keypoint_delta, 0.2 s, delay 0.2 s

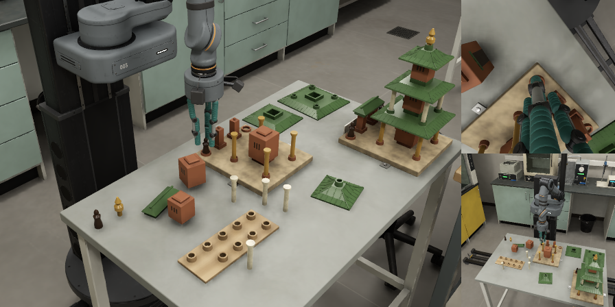R -64 789 1222, 0 100 0, -74 0 68, 29. Camera 856, 0 57 82, 100 0 0

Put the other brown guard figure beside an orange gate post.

R478456476501500499500500499
